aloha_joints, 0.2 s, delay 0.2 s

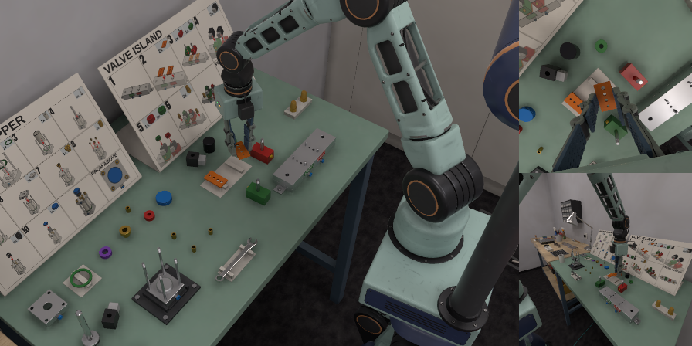R joints 27 34 19 103 -15 46 37, 514 -104 85, 0 -1 -100, -60 -80 1, 29. Torso joints 430. Base. Camera 8 765 1115, 31 -59 -75, -89 -46 0
[0.465, 0.594, 0.333, 1.789, -0.270, 0.799, 0.645, 0.21, 0.430, 0.000, 0.000, 0.000]

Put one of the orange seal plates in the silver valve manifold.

[0.437, 0.455, 0.156, 1.898, -0.102, 0.798, 1.316, 0.15, 0.430, 0.000, 0.000, 0.000]
